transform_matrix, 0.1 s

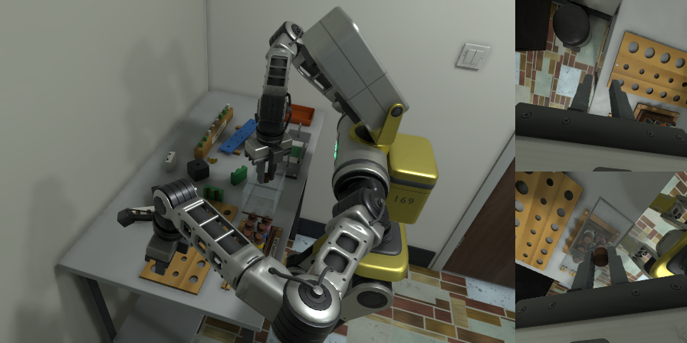R 278 60 203, 0 0 -100, -73 -68 0, 21. L 436 361 170, 21 -1 -98, 0 -100 1, 27. Base. Camera 179 792 833, 13 -76 -64, -97 -22 6
right matrix: 0.681 -0.733 -0.002 0.278 -0.733 -0.681 -0.004 0.060 0.002 0.004 -1.000 0.203; gripper: 0.021
left matrix: 0.978 -0.003 0.208 0.436 -0.002 -1.000 -0.007 0.361 0.208 0.007 -0.978 0.170; gripper: 0.027
base: 0.000 0.000 0.000

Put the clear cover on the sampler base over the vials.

right matrix: 0.680 -0.733 0.000 0.280 -0.733 -0.680 0.003 0.106 -0.002 -0.002 -1.000 0.203; gripper: 0.000
left matrix: 0.978 -0.004 0.209 0.436 -0.002 -1.000 -0.008 0.361 0.209 0.008 -0.978 0.170
